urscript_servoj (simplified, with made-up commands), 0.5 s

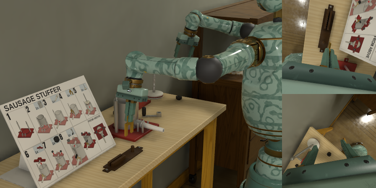R joints 93 11 -71 63 -143 109 38, 630 -51 196, 23 13 -96, -39 -90 -21, 71. L joints 93 107 -89 100 -136 106 64, 272 661 131, -5 22 -97, 97 25 1, 4. Torso joints 329. Base. Camera -858 1684 727, 69 -66 -31, -69 -72 0
right: servoj([1.6196, 0.1881, -1.2366, 1.0930, -2.4992, 1.9039, 0.6651])
right: rq_move(90)
left: servoj([1.6211, 1.8749, -1.5610, 1.7403, -2.3669, 1.8451, 1.1189])
left: rq_move(247)
set_torso([0.329])
set_base([0.000, 0.000, 0.0000])

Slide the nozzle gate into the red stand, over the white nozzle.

right: servoj([1.6177, 0.1879, -1.2362, 1.0922, -2.4993, 1.9018, 0.6652])
left: servoj([1.5819, 1.6858, -1.5018, 1.9880, -2.4281, 2.0020, 1.4622])
left: rq_move(255)
set_base([0.000, 0.000, -0.0001])
